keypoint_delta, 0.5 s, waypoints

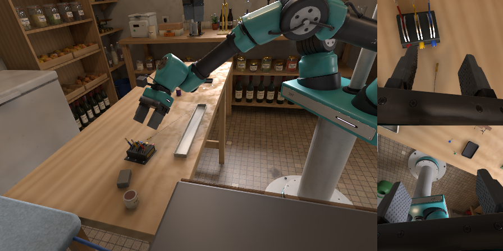R 13 84 929, 0 100 0, -33 0 94, 94. L -163 337 576, -48 67 -56, -75 1 66, 60. Camera 406, -4 53 85, 100 8 0

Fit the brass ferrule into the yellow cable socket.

R500500500 L501531500525499478467501527
